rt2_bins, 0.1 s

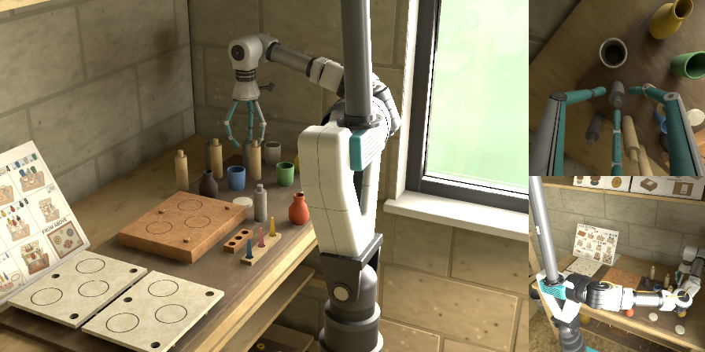R 563 -551 97, 0 0 -100, -30 95 0, 50, tips 0 -31 200, 27 16 200, -27 16 200. Base. Camera -429 1189 887, 43 -80 -41, -88 -47 -2

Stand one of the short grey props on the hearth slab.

0 128 128 127 128 128 128 194 128 130 128 126 127 128 129 126 128 128 128 128
